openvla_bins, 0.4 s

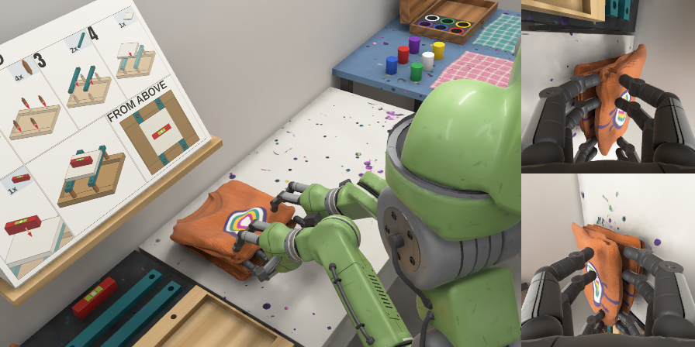R 57 87 1221, -59 18 78, 52 83 21, 38, tips 19 -25 146, 18 28 147, -18 28 147, -18 -25 146. L -23 159 1146, -59 18 79, -53 -83 -21, 23, tips 18 21 145, 18 -18 144, -18 -19 145, -18 18 145. Base. Camera 1735, -8 -77 -63

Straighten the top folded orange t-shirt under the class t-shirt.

129 128 127 128 128 128 71 128 128 128 128 126 128 128 126 128 128 128 128 130 128 127 128 128 128 69 128 128 128 128 128 128 128 128 128 128 128 128 128 128 128
